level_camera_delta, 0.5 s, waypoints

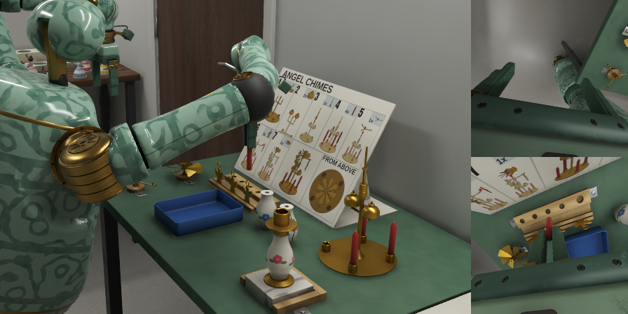R 40 501 1463, 0 100 1, 39 0 -92, 11. L -349 434 1714, 0 100 0, 54 0 -84, 110. Base. Camera 636, 0 35 94, 100 -1 0

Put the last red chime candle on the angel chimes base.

R587461329499567501489 L500500500500500500500 B500500500
